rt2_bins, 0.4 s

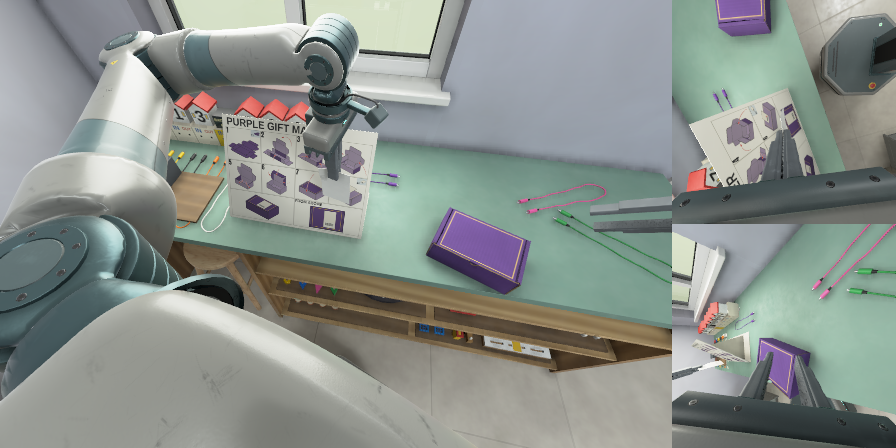R 717 -287 990, 2 74 -67, -1 -67 -74, 40. L 482 266 1047, 15 6 -99, -98 -11 -15, 0. Base. Head 31 54. Camera 118 38 1451, 49 30 -82, 52 -85 0

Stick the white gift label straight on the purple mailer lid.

0 128 127 128 128 128 128 176 156 39 117 129 94 121 254 128 128 128 128 128
